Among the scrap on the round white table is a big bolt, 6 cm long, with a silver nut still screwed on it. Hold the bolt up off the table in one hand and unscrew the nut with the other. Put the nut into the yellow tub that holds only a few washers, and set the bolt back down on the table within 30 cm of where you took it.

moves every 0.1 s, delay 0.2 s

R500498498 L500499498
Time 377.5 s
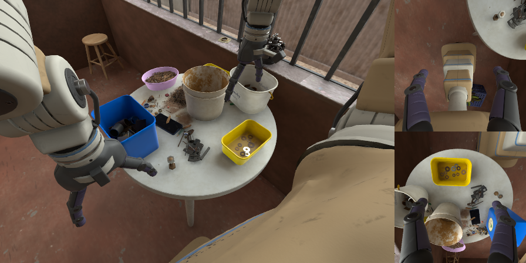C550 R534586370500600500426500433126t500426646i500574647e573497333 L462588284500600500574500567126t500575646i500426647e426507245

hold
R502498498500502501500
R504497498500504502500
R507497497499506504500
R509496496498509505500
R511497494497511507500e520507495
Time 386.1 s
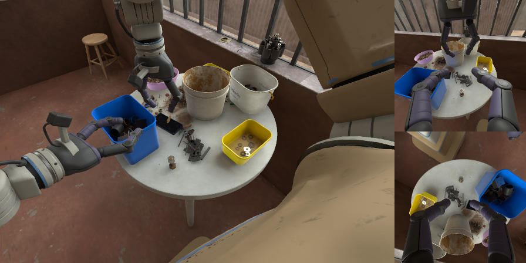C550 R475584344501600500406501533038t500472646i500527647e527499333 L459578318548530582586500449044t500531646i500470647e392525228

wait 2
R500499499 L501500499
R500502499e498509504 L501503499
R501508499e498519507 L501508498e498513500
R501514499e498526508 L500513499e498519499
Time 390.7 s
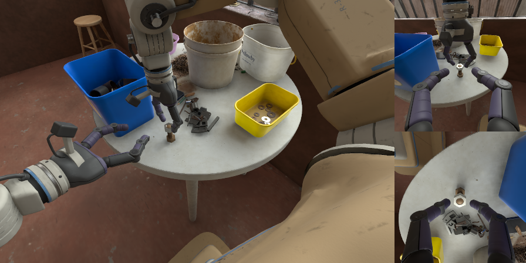C550 R478597339501600500433501575038t500472646i500527647e530510338 L464578313548530582586500449044t500531646i500470647e393524226

R500501498
hold
hold
hold
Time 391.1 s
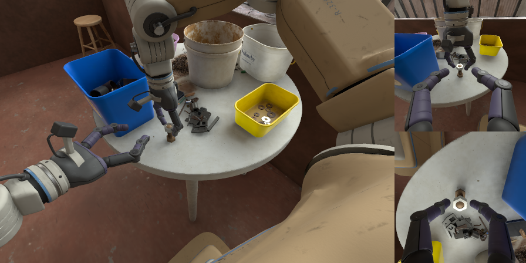C550 R478600339501600500434500575038t500472646i500527647e529512339 L464578312548530582586500449044t500531646i500470647e393524226

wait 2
R501498500
R502497500t500506500i500494500
Rt500502500i500497500
Rt500507498i500489497
Rt500505500i500495500
Ri500496500
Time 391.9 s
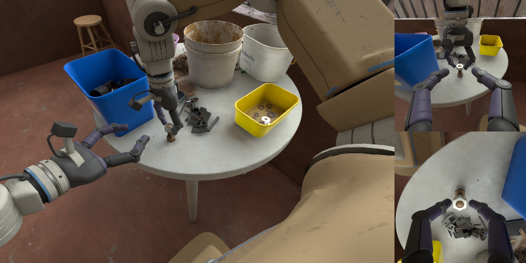C550 R479599339501600500434500575032t500476646i500524647e530512339 L464578312548530582586500449044t500531646i500470647e393524226

Rt500502500i500497500
Rt500507497i500487495
Rt500513494i500478491
R500497499t500514494i500478490
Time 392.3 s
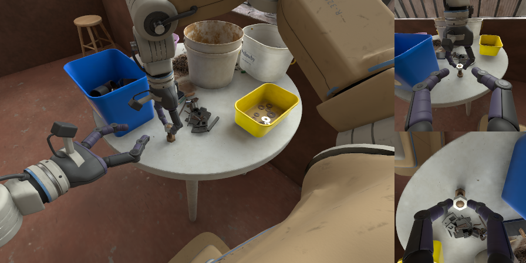C550 R479599339501600500434500575026t500478646i500521647e530512339 L464578313548530582586500449044t500531646i500470647e393524226

R500489499t500516494i500478491
R501481498500499500500t500508498i500491497
R501475499500495500500t500504500i500496500
R501474499500490500500t500494505i500512507e500481490
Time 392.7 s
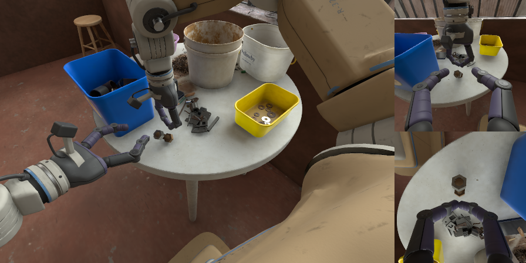C550 R479597339500600500433500575000t500490641i500503639e530511339 L464578312548530582586500449044t500531646i500470647e393524226

R501482499500491500500t500497502i500504503e499484491
Rt500494503i500511505
hold
Rt500497501i500506502 Lt500499500i500502500
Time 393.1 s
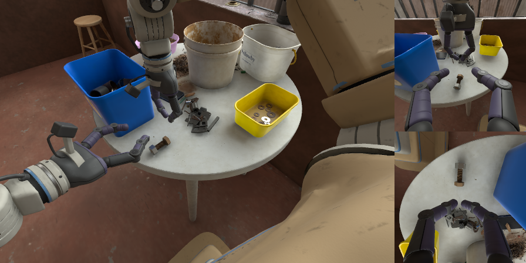C550 R479589339500600500426500567006t500487645i500509644e531505336 L464578313548530582586500449044t500531646i500470647e393525226

R499500496501500499500t500491501i500511501 L496496492499500499500t500497499i500504499
R496503492503499498500 L489491480498499497500t500491498i500512497
R493506489504498497500t500493500 L484489473498498496500t500496499i500506499
R491508486505498496500 L483488471498498496500t500492498i500512497
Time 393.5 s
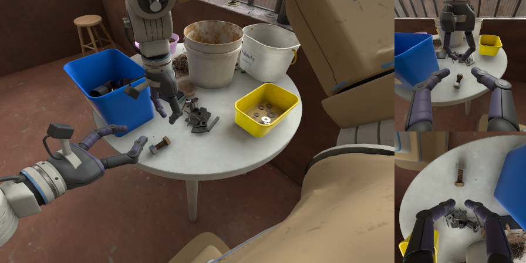C550 R478589338501600501426500567022t500480646i500518647e531504335 L463577310549531582586498449040t500529646i500473646e393524225

R490510484507497495500 L485490474498499496500t500503501i500494501
R489513482508497494500 L487491478498499496500i500493502e487501473
R489515482507497494500 L492494485e491504481
R489516483507497494500e465506478 L497496493499500499500i500496501e495504490
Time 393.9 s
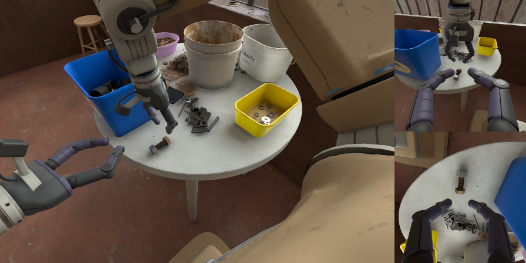C550 R475594333507599509423500564032t500475646i500524647e522505332 L457573300548530582587492452029t500524645i500479645e386522213

R493516488506497495500e472506481
R497517494
R501517499501499499500
R503515502
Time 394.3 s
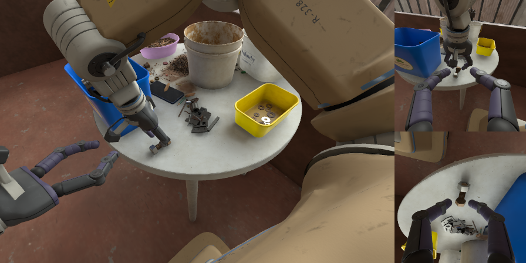C550 R471601328515597519421500561032t500475646i500524647e510507324 L455572297548530582587490452038t500527646i500473647e384523208

R504513502
R503511501
R503508501
R502505501
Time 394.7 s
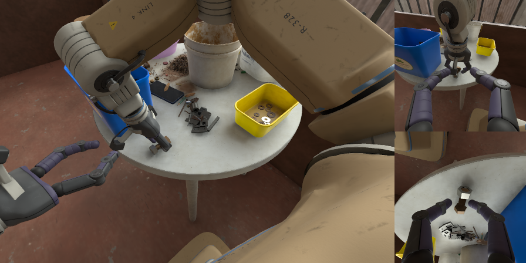C550 R472607328515597519421501561032t500475646i500524647e507512324 L455572297548530582587490452038t500527646i500473647e384523208

R502504500
hold
hold
R501498500
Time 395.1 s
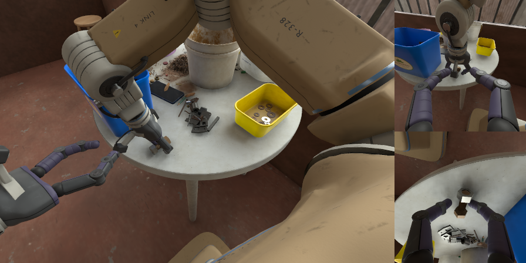C550 R472610329515597519421500561032t500475646i500524647e507514325 L455572297548530582587490452038t500527646i500473647e384523208

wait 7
L501499500
hold
L501499500
hold
hold
R500499503500508501500
R499499505500514501500t500505500i500495500
R500499504500511500500
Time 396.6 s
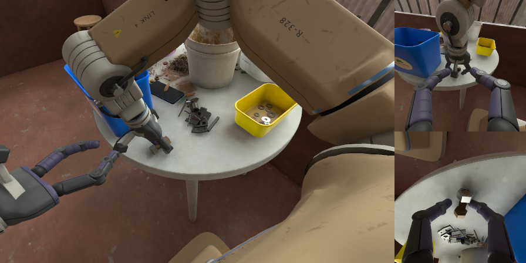C550 R472610329515597519421500561032t500475646i500524647e507514325 L455572297549530582587490452038t500527646i500473647e384523208

Rt500505500i500495500
Rt500505500i500494500
Rt500505500i500494500
Rt500505500i500494500
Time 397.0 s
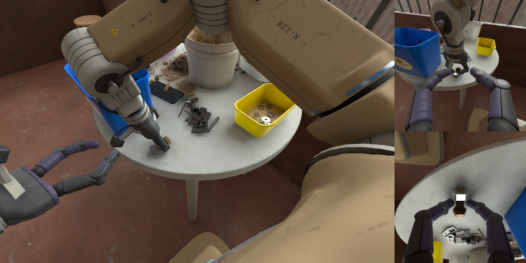C550 R472610330517597517430500571023t500480646i500520647e506515326 L455572297548530582587490452038t500527646i500473647e384523208

Rt500505500i500494500
Rt500501500i500499500
Rt500504498i500493497
Rt500507496i500488494
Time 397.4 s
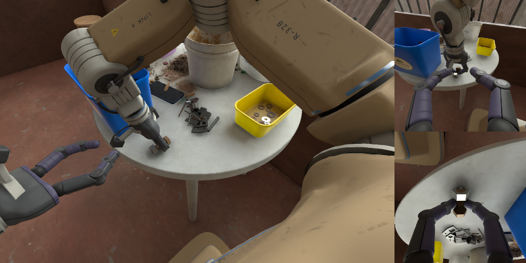C550 R472610330517597517430500571013t500485647i500514648e506515326 L455572297549530582587490452038t500527646i500473647e384523208

R501498500t500510496i500485493
R501491500t500510496
R501484500
R501481499
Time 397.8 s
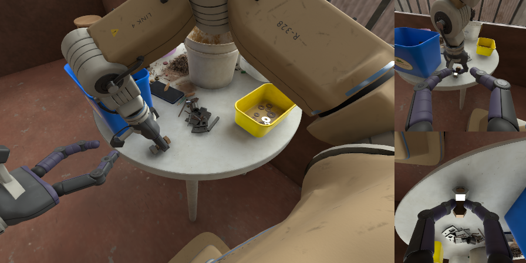C550 R472610330517597517429500571010t500486646i500513646e506515326 L455572297549530582587490452038t500527646i500473647e384523208

R501483499e502488495
R501489499e501492496
hold
hold
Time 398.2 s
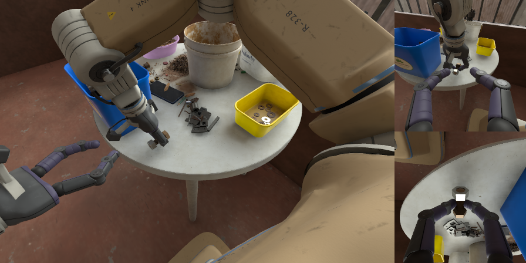C550 R472603331517597517429500571010t500486646i500513646e508511325 L455572297549530582587490452038t500527646i500473647e384523208

R501498500
hold
hold
R501498499
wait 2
R503496501496501506500
R505493503492502512500
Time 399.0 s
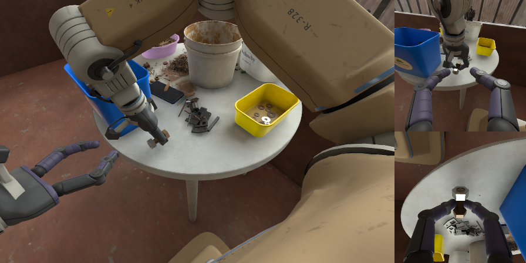C550 R472603330517597517430500571010t500486646i500513646e508510324 L455572297549530582587490452038t500527646i500473647e384523208

R507491505490503514500
R506490505490502514500
R505491504490502514500
R506491504490502514500
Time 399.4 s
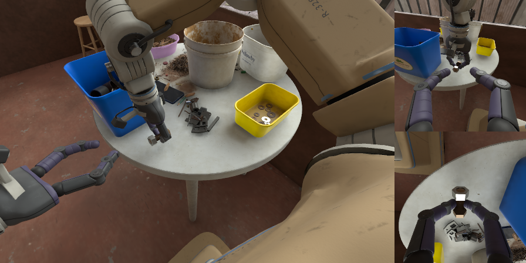C550 R473601331503600506432498573010t500486646i500513646e519509332 L455572297548530582587490452038t500527646i500473647e384523208

R507492504490503514500
R506491504490503514500
R506491504490502514500
R506492504490502514500e540513509 L500499499
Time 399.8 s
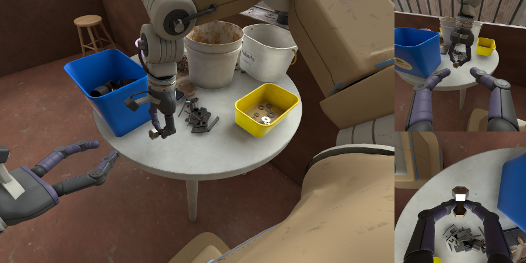C550 R474598333483598492435495576010t500486646i500513646e536512341 L455572297549530582587490452038t500527646i500473647e384523208

R506493504490502514500
R505492503489502514500 L501499500
R505492503489502514500 L506502508
R505492504490503514500 L511506516501500501500
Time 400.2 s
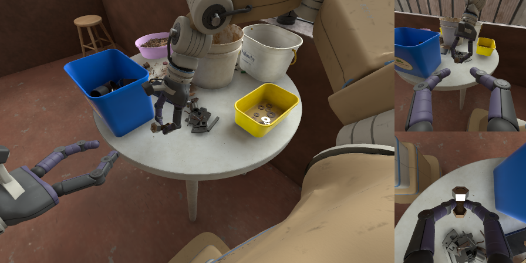C550 R476595335464591479438494579010t500486646i500513646e554518346 L455572297549530582587490452038t500527646i500473647e384523208

R506493504490503513500 L514509521501501502500
R505492503490502513500 L514509522501501502500
R505492503490502514500 L514509522502500502500
R505493503490502514500 L514509521502500502500
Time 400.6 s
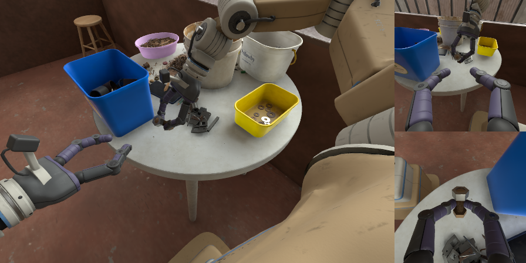C550 R477592336447578467443495582010t500486646i500513646e568526347 L459575305549530582587492451038t500527646i500473647e386525215

R505493503490503514500 L515509522e515508525
R504493503490503514500 L515508522501501502500e517507524
R505492502490502515500 L515509522501500502500e518509523
R505492502490502515500 L514509522502500502500e519509522
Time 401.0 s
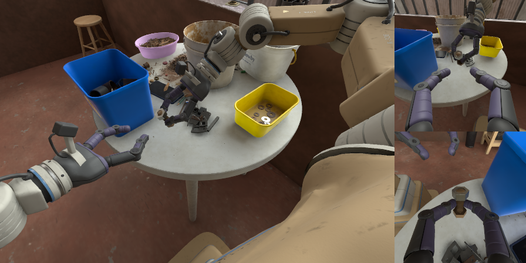C550 R479589338432561459446496584010t500486646i500513646e578533345 L465579314549530582587495451038t500527646i500473647e392529225

R505494502490502514500 L514510521502500502500e519511521
R504493503490503514500 L514508521e517511517
R504492503490503514500 L512506519501500502500
R504493502491502513500 L509506514
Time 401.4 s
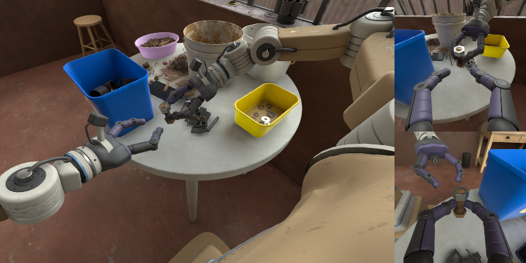C550 R480586339420539454450498586010t500486646i500512646e585540342 L471584324548530582586498450038t500527646i500473647e399532234

R503496500494501509500 L505503508501500501500
hold
Rt500510496i500488495
R499498499 L500498498
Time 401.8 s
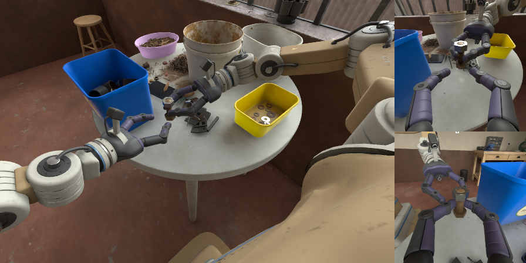C550 R481584340415522453452501588010t500486646i500512646e588544341 L474586330548530582586500450038t500527646i500473647e404536239

hold
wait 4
L499498498
R499497498
hold
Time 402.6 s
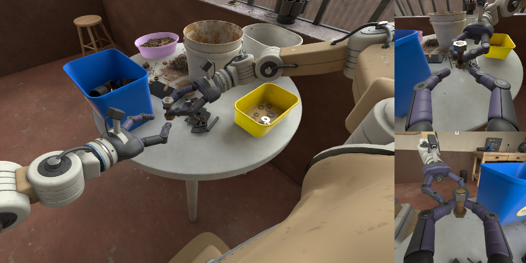C550 R481584340415522453452501588010t500486646i500513646e588545341 L474586330548530582586500450038t500527646i500473647e404536239

hold
hold
L505502506500501501500
L510505514
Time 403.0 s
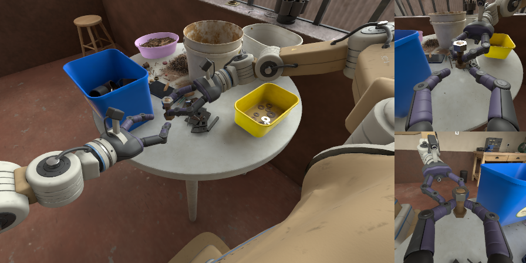C550 R481584340415522453452501588010t500486646i500513646e588544341 L474586330548530582586500450038t500527646i500473647e404536239

L511505516500501501500
L509504513
L507503509
L505501506
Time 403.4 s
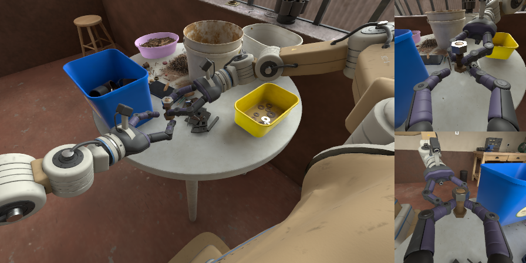C550 R481584340415522453452501588010t500486646i500513646e588544341 L477588335549531582586501448038t500527646i500473647e408538242

L502499503
hold
L500499499
hold
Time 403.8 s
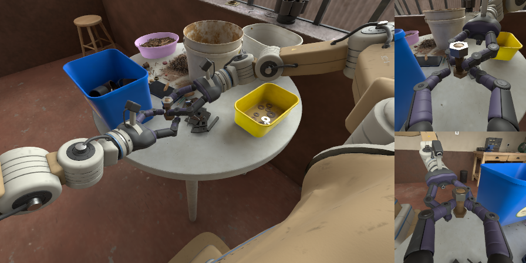C550 R481584340415522453452501588010t500486646i500513646e588544341 L479589338549531582586501448038t500527646i500473647e411539244

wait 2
Lt500489500i500512500
Lt500497500i500505499
Lt500490497i500516495
Lt500495500i500505500
Lt500499501i500498501
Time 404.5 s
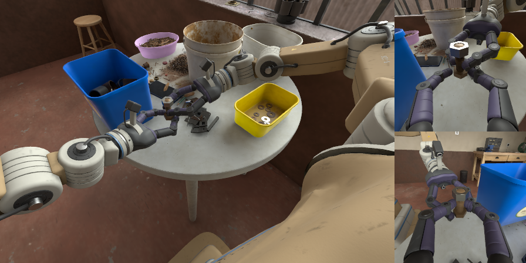C550 R481584340415522453452501588010t500486646i500513646e588544341 L479590338549531582586501448026t500521646i500479647e411539244

Lt500494498i500510497
Lt500485493i500524489
Lt500479490i500533483
Li500531484
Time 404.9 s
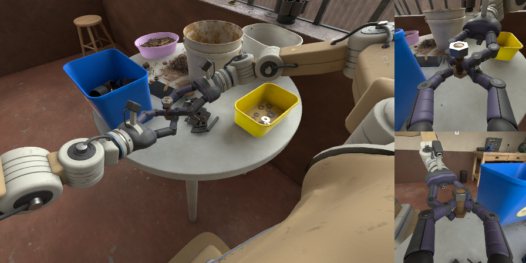C550 R481584340415522453452501588010t500486646i500513646e588544341 L479590338549531582586501448023t500520646i500480646e411539244

Lt500478490i500531484
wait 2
R500499499t500505498i500494498
Rt500501500i500499500
Rt500498500i500502500 L500498498
Rt500496500i500504500
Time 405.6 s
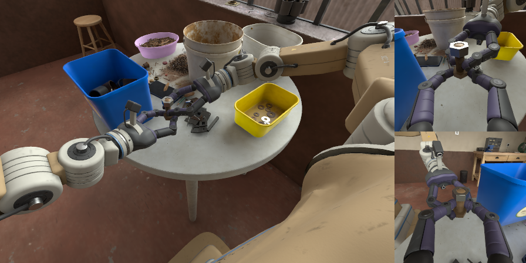C550 R481584340415522453452501588011t500486646i500513646e588544341 L479590338549531582586501448020t500519645i500483645e411539244

Rt500494500i500507500
Rt500493500
Rt500497500
hold
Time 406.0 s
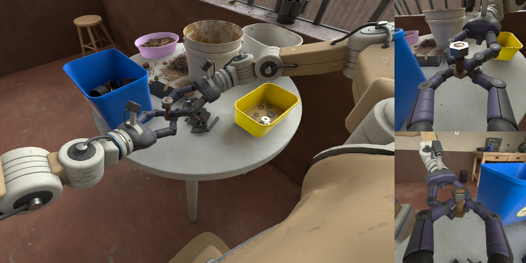C550 R481584340415522453452501588021t500481646i500518646e588545341 L479590338549531582586501448020t500519645i500483645e411539244

R500497499503499497500t500493500i500509500
R500494499507498491500
R500492498510496487500
R500492498512495486500e489479507
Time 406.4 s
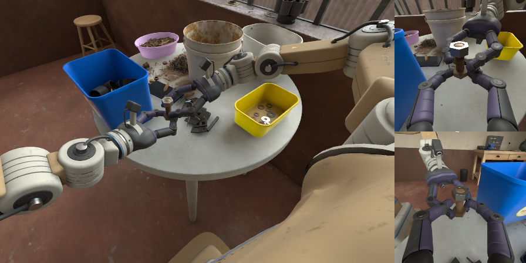C550 R481584340416525453451500587032t500475646i500524647e588544341 L479590338549531582586501448020t500519645i500483645e411539244

R499492499512495485500t500499500
R499492499512496485500
R499493499512496485500
R499493498512495485500
